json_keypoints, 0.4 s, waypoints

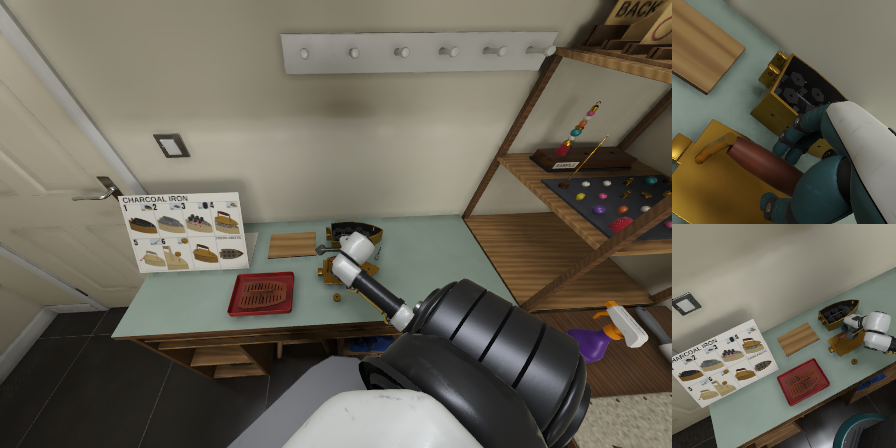R 390 -396 88, 1 2 -100, 80 -60 0, 35, tips 15 22 124, 23 73 125, 6 72 125, -10 40 66, -22 39 59. Base. Camera 51 -58 762, 53 -46 -72, -66 -75 0
{"arm": {"points": [388.7, -398.7, 207.6, 368.4, -379.5, 87.7, 412.5, -412.8, 87.6], "thumb": [15.0, 22.2, 124.1], "index": [23.3, 72.5, 125.3], "middle": [6.2, 72.4, 125.3], "ring": [-9.6, 40.2, 66.4], "little": [-21.5, 39.0, 59.2]}, "base": [0.0, 0.0, 0.000]}

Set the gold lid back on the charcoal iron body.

{"arm": {"points": [388.8, -398.8, 207.8, 372.5, -382.5, 87.8, 408.8, -409.9, 87.8], "thumb": [15.0, 25.9, 124.2], "index": [23.4, 66.6, 125.3], "middle": [6.2, 66.3, 125.3], "ring": [-9.7, 40.2, 66.7], "little": [-20.8, 39.0, 59.7]}}
